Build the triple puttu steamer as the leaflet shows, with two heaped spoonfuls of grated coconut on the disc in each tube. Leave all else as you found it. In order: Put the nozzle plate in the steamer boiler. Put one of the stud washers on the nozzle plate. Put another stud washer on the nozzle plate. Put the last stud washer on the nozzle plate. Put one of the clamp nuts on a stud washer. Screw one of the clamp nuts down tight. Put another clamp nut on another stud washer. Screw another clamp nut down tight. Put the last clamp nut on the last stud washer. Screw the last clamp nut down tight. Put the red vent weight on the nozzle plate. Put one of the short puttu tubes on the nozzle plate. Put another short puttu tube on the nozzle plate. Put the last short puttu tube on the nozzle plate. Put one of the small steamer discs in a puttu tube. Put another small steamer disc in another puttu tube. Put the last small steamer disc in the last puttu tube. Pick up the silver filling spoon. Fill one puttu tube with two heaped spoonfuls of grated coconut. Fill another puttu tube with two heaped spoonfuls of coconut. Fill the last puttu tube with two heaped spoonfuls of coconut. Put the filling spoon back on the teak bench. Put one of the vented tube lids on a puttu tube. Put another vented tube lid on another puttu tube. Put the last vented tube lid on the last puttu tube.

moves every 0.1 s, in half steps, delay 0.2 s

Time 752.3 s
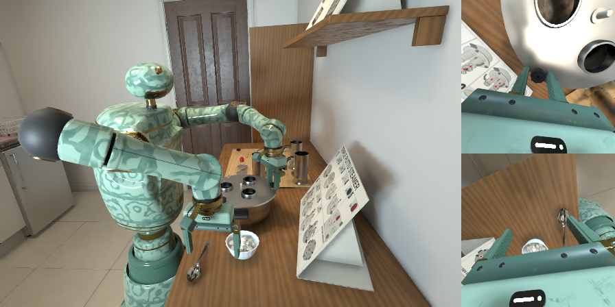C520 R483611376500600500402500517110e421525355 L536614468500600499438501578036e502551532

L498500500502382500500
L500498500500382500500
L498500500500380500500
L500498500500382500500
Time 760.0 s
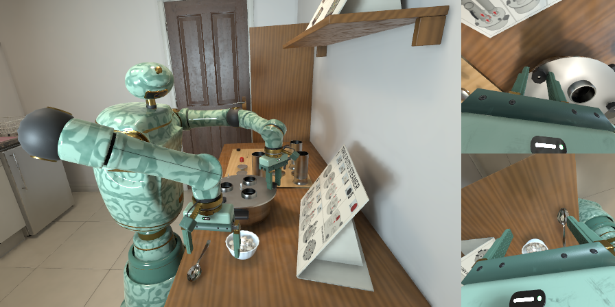C520 R483611376500600500401500517110e421525355 L536614468500600500422500437036e503557533

hold
hold
hold
hold
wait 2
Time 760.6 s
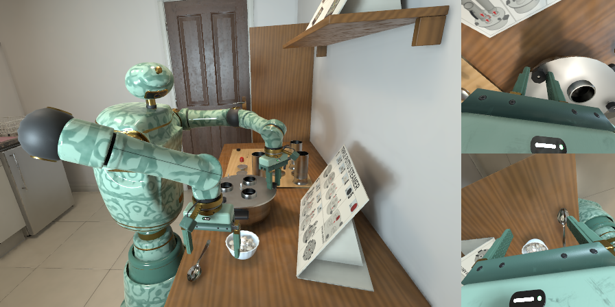C520 R483611376500600500402500517110e421525355 L536614468500600500422500437026e503557532

L500500500500508500500
L500500500500548500500
L500500500500592500500
L500500500498612498500
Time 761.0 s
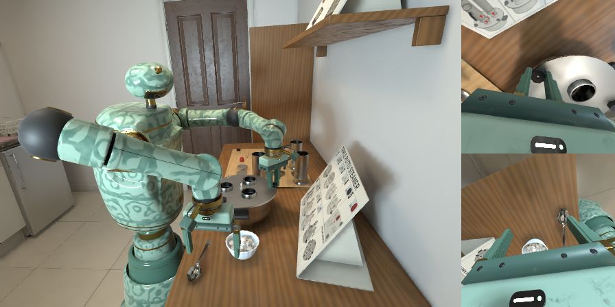C520 R482611376500600500401500517110e421525355 L536614468500600500409500458026e503556532

L500500502498616498500
L500500502498618498500
L500500500498618498500
L500500500498618498500
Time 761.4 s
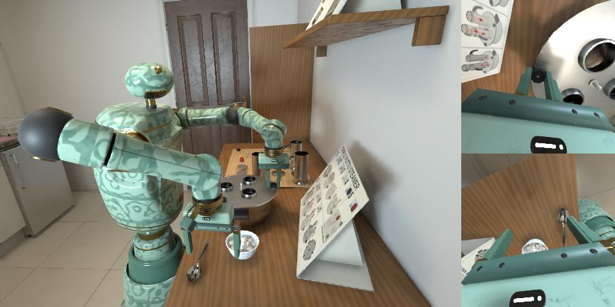C520 R482611375500600500402500517110e421525355 L536614468499600500408499540026e502553532

L500500500498618498500
L500500500498618498500
L500500500496618500500
L500500500496618500500
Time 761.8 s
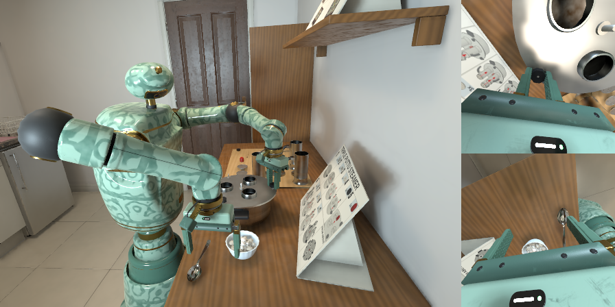C520 R483611376500600500401500517110e421525355 L536614468500600501461499592026e502551531

L500500500496616500500
L500500500496618500500
L500500500496616500500
L500500500496618500500
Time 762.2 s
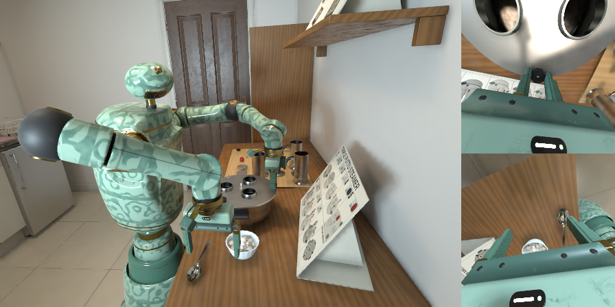C520 R482611376500600500402500517110e421525355 L536614468500600501554499584026e502549531

L500502500498618502500
L500502500498618502500
L500502500498616502500
L500502500498618502500
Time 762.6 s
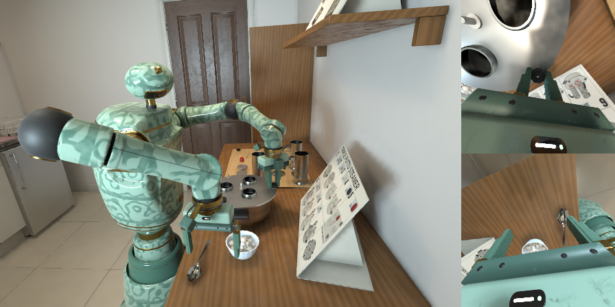C520 R482611376500600500401500517110e421525355 L536614468501600500599499513026e502547531

L500502500498618502500
L500502500498618500500
L500502500500618500500
L500502500500618500500
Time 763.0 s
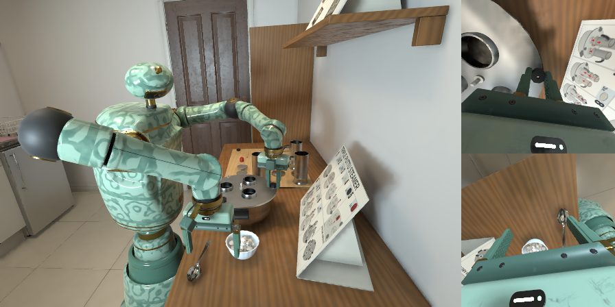C520 R482611376500600500401500517110e421525355 L536614468500600500581500442026e501546531

L500502500500616500500
L500502500498618500500
L500502500498610500510
L500502500498570500500
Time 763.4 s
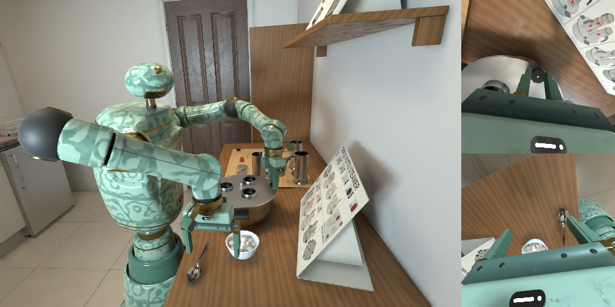C520 R482611376500600500402500517110e421525355 L536614468500600500498500400026e501545530

hold
L498498500500504500500
L498498500
hold
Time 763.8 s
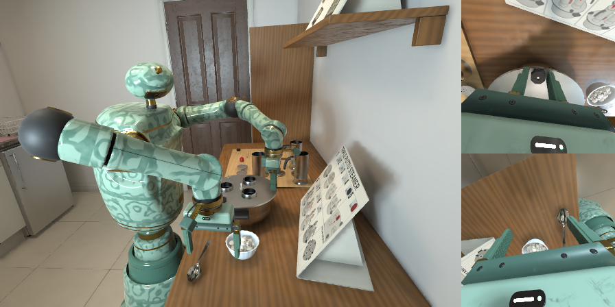C520 R483611376500600500401500517110e421525355 L536615468500600500477500403036e501545530

hold
L500500502500450500500
L500498502500402500500
L498498500500380500500
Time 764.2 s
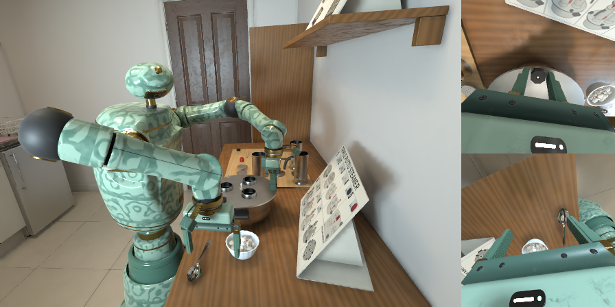C520 R483611376500600500401500517110e421525355 L536615468500600500500500400036e501545530

L498498500500380500500
L498500500500382502500
L500500500500380502500e502512506
L500500502500380500500
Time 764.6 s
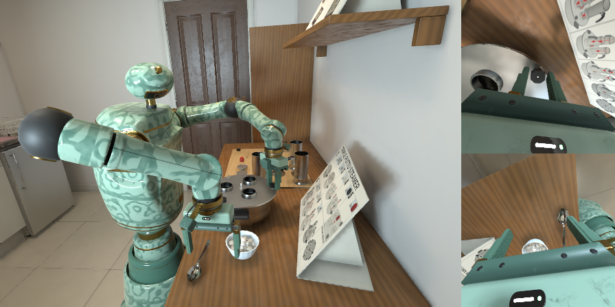C520 R483611376500600500401500517110e421525355 L536615468500600500577500437036e501546530

L500498500500380500500
L498498500500380500500
L498500500502382500500
L498500502502382500500
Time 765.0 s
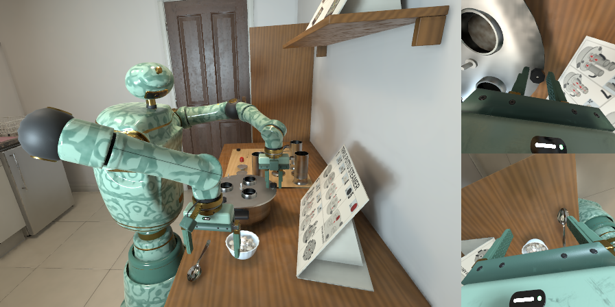C520 R483611376500600500401500517110e421525355 L536615468500600500598500520036e502548531

L500498500500382500500
L500498500500380500500
L500498500500380500500
L498500500500382500500
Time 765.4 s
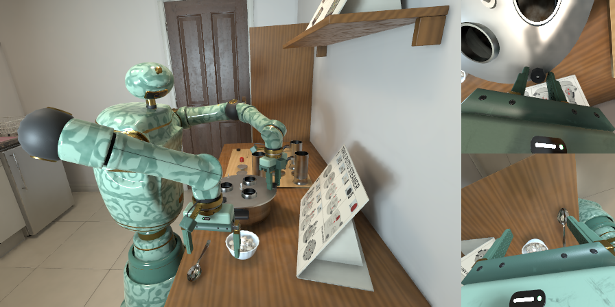C520 R483611376500600500401500517110e421525355 L536615468500600500557500582036e502549531

L498500502500380502500
L500500502500380502500
L500498500500380500500e504516500
L498498500502380500500
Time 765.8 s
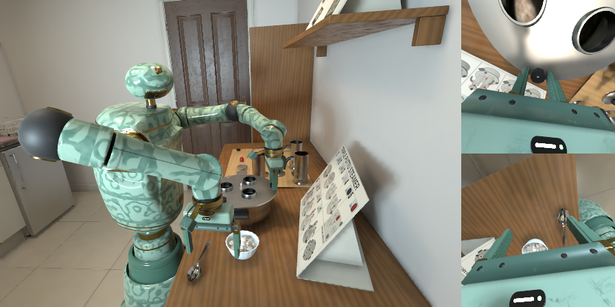C520 R483611376500600500401500517110e421525355 L536615468500600499473500596036e502550532

L498500500500382500500
L500498500500382500500
L500498500500388502500
L498500502500430502500
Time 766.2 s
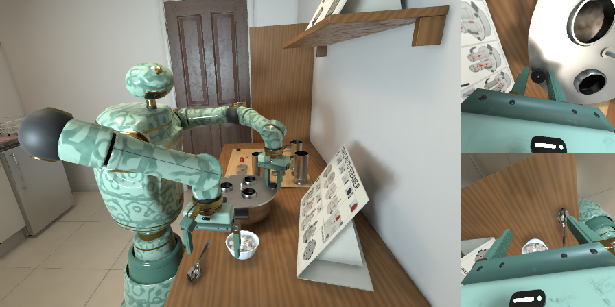C520 R483611376500600500402500517110e421525355 L536615468500600500405500531036e503553532

L498500500500474500500
hold
hold
L500500502500500500464
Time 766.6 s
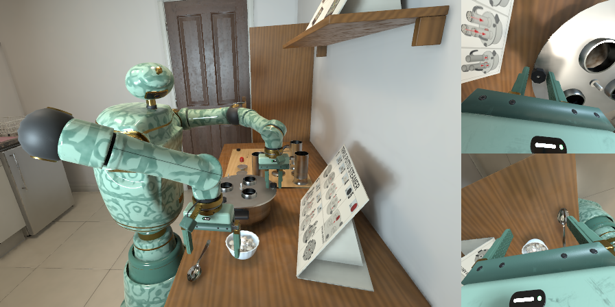C520 R483611376500600500401500517110e421525355 L536615468500600500400500510036e503554532

hold
hold
hold
L500500500500508500500
L500500500500544500500
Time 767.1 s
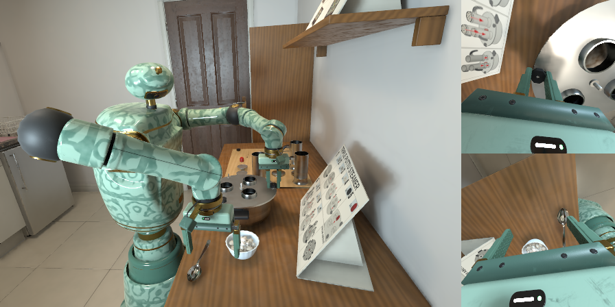C520 R482611376500600500402500517110e421525355 L536615468500600500400500510026e503554532

L500500500500584500500
L500500502500606498500
L500500502500610498500
L500500502498608498500
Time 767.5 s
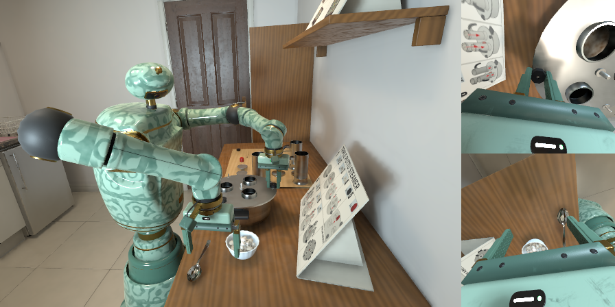C520 R483611376500600500401500517110e421525355 L536615468499600500418500558026e502553532

L500500500498608498500
L500500500498608498500
L500500500498610498500
L500500500498610500500
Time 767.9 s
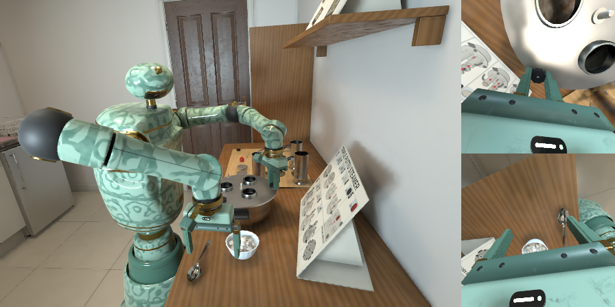C520 R483611376500600500402500517110e421525355 L536615468500600501484499599026e502550531

L500500500498608500500
L500500500498608500500
L500500500498608500500
L500500500498610500500
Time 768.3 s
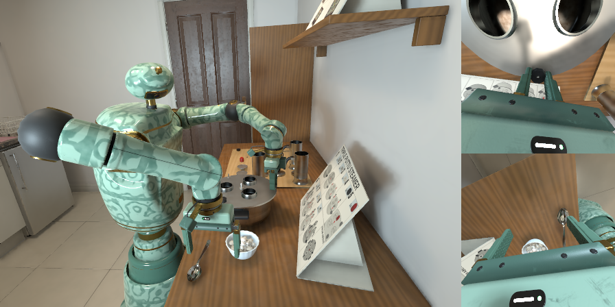C520 R482611376500600500401500517110e421525355 L536615468500600501560499580026e502549531

L500500500498608500500
L500500500498610500500
L500500500498608500500
L500500500498608500500
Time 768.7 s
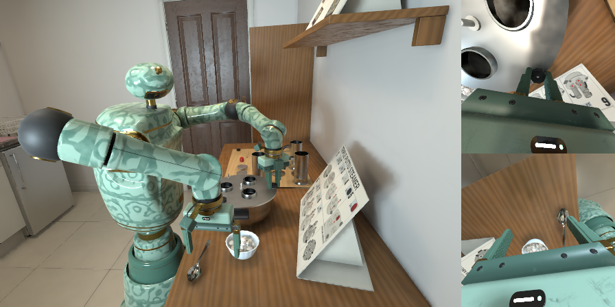C520 R482611376500600500401500517110e421525355 L536615468500600501599500513026e502547530

L500500500498602502500
L500500500498564502500
L500500500498524502500
hold
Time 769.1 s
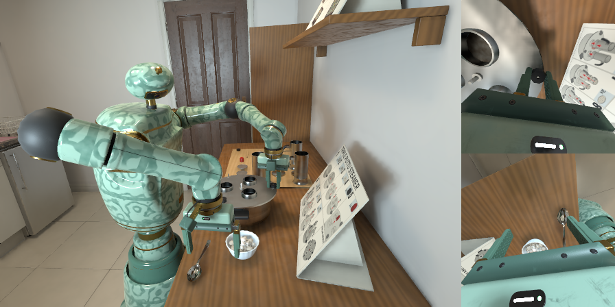C520 R482611376500600500401500517110e421525355 L536615468500600501586500449026e501546530

hold
L500500500498530500500
L500500500498560500500
L500500500498572500500
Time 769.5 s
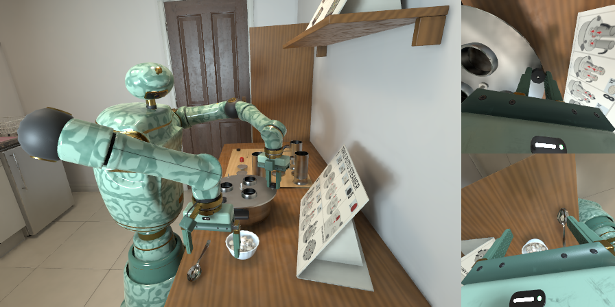C520 R482611376500600500402500517110e421525355 L536615468500600500584500445026e501546530

L500500500498566500500
L500500500498542500500
hold
hold
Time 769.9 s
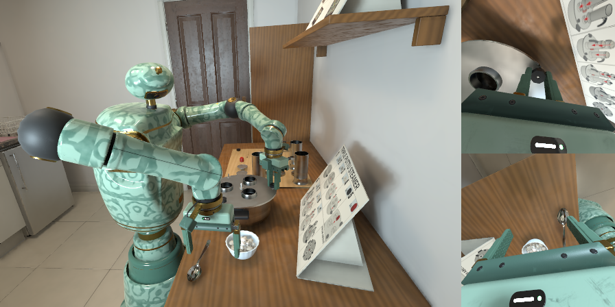C520 R482611376500600500402500517110e421525355 L536615468500600501548500413026e501546530

hold
L500500500498550500500
L500500500498592500500
L500500500498570500500
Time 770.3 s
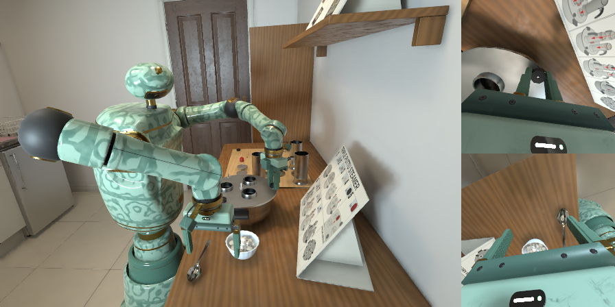C520 R483611376500600500402500517110e421525355 L536615468500600501544500410026e501546530

L500500500498530500500
hold
hold
L500500502498504500510
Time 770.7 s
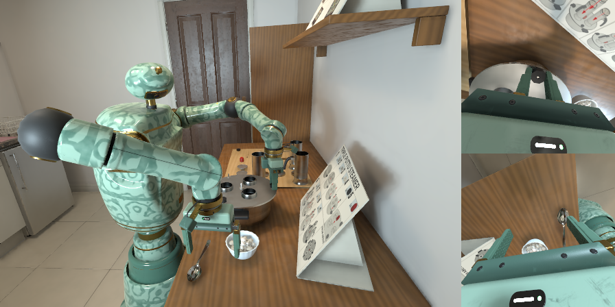C520 R482611376500600500402500517110e421525355 L536615468500600500507500400026e501545530

hold
hold
hold
hold
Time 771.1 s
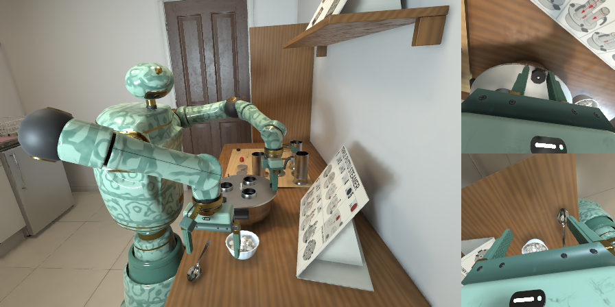C520 R483611376500600500402500517110e421525355 L536615469500600500505500400036e501545530

hold
L498478500
L498454506500498500506
L493438532500484500500
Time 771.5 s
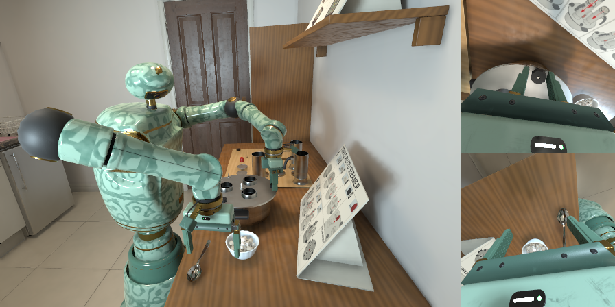C520 R483611376500600500402500517110e421525355 L536612469500600500505500400036e501545530

L489438563500466502500
L484450597500454502500
L478464621502448500500
L476474630502446500500
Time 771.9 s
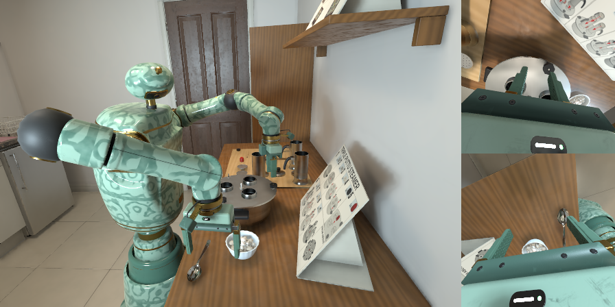C520 R483611376500600500402500517110e421525355 L534601481500600499526499403042e500536544

L475482634500446502500
L477490635500446502500
L477496639502444502500
L475500636502446502500
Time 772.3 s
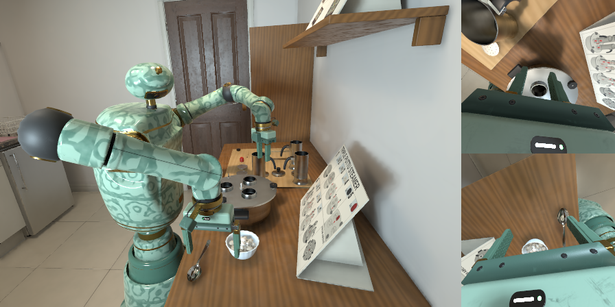C520 R483611376500600500402500517110e421525355 L528597512501600499565499424042e494532571

L475502634502446502500
L475504634502446502500
L475506634502446502500
L477510635502444500500
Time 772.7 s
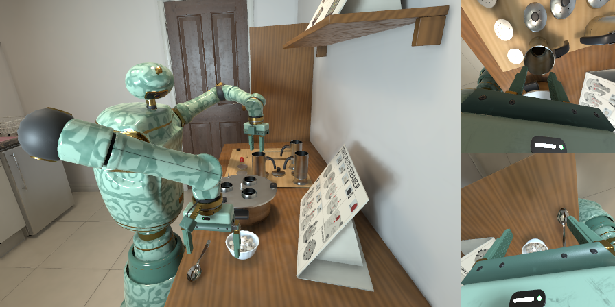C520 R483611376500600500402500517110e421525355 L523598540500600499589499454042e481534594

L477512635502444500500
L475512634502446502500
L475514634502446502500
L475518634502446500500
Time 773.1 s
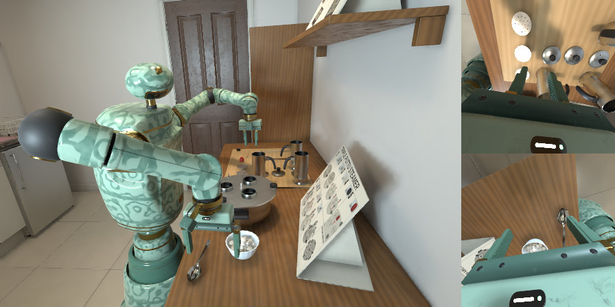C520 R483611376500600500402500517110e421525355 L518600568500600499600500492042e464541611

L475522634502444500500
L477522635502444502500
L477524635502446502500
L477528633502446500500
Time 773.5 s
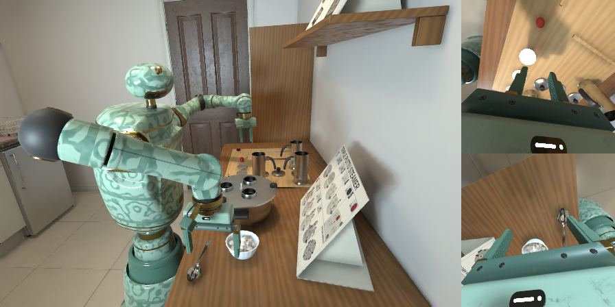C520 R482611376500600500402500517110e421525355 L513605596500600498595500532042e447552620

L476532630502446500500
L475536632502444502500
L478540631504444502500
L478546627504446500500
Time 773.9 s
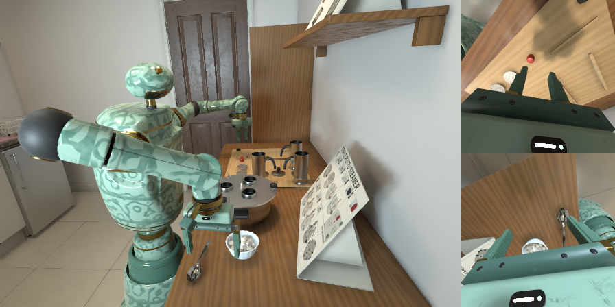C520 R482611376500600500402500517110e421525355 L508612623500600498575501566042e437560623

L478554623502448500500
L479566615502448500500
L482574599502452500500
L486566569502464500500
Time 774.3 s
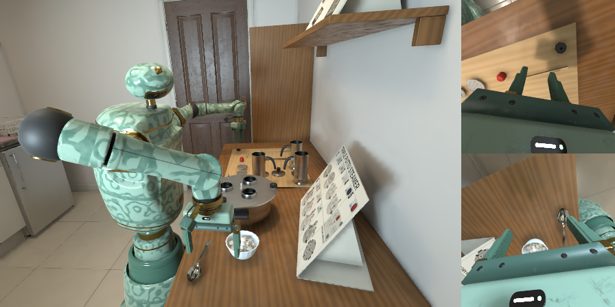C520 R482611376500600500402500517110e421525355 L504622645500600499549501587042e436561623

L491552543502476500500
L496528522502488498500
hold
L498500502502500500500
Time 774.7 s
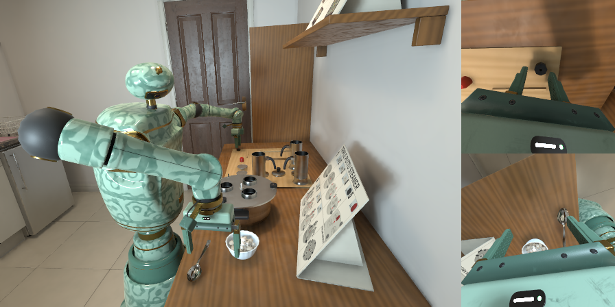C520 R483611376500600500401500517110e421525355 L503633655500600499532501595042e441560622

hold
hold
L500514502500512500500
L502526502500520500500
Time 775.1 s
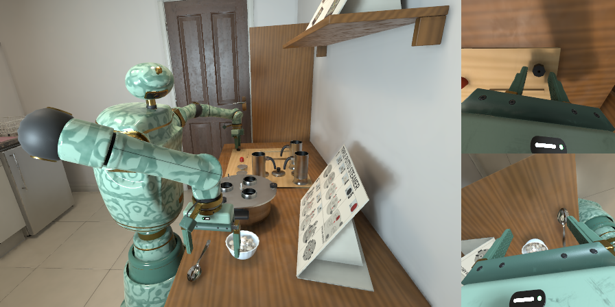C520 R483611376500600500401500517110e421525355 L502633656500600500532500595042e441560622

L502530502500516500500
L500524500
L498516500
L498508500
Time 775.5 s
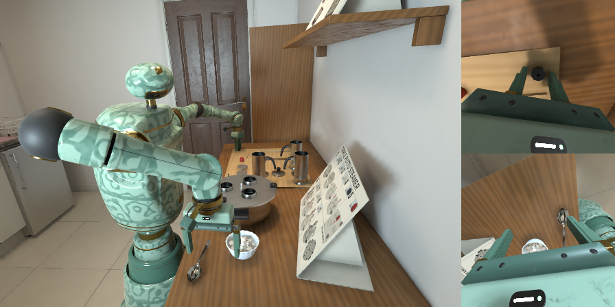C520 R483611376500600500401500517110e421525355 L503639656500600500541500591042e444560622

hold
L500500500
L500500500500500500460
L500498500500500500460
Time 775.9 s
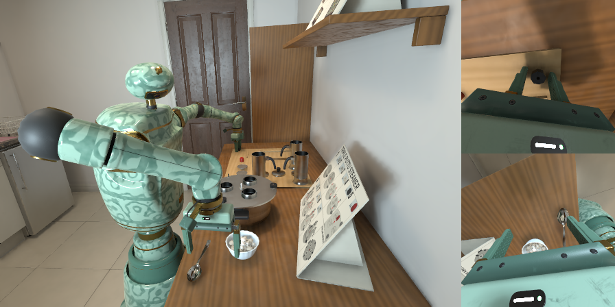C520 R483611376500600500402500517110e421525355 L502640656500600500541500591042e444560622

L500498500500500500472
hold
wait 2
L500484498
L501468492
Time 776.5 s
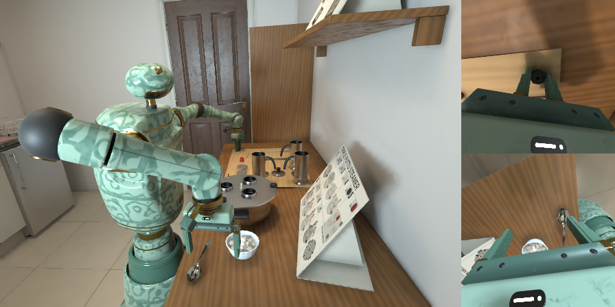C520 R483611376500600500402500517110e421525355 L503640656500600500541500591026e444560621

L507458462500492500500
L516452427498482500500
L520454395500474500500
L522458377500468502500
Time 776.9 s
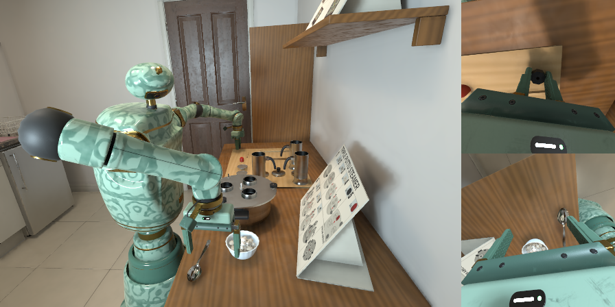C520 R482611376500600500402500517110e421525355 L504633651500600500537500593026e439561623

L519462367498468502500
L515466365498468500500
L509470364498468500500
L505472364498466502500
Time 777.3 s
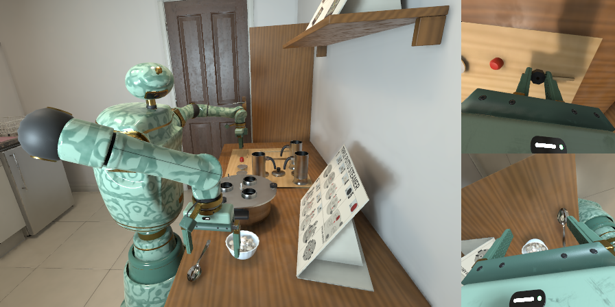C520 R483611376500600500402500517110e421525355 L509624621500600501513499599026e437561623

L503472362498466502500
L499472361498468502500
L495474361498468502500
L491474361496468502500
